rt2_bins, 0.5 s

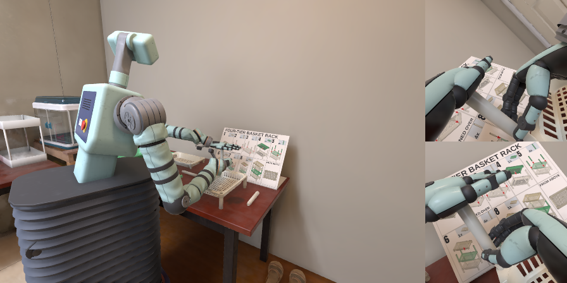R 602 -64 730, 38 87 -30, 92 -40 2, 12, tips 13 25 105, 20 50 105, 6 50 105. L 616 -79 756, 33 -33 -88, -63 62 -47, 24, tips 47 -87 62, 22 -118 84, 3 -129 86. Base. Camera -145 -852 1109, 63 74 -24, 76 -65 2

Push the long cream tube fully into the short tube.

0 129 128 126 128 131 128 255 128 128 128 128 128 128 128 128 128 129 128 115 127 126 128 181 128 128 128 128 128 128 128 128 128 128 128 128
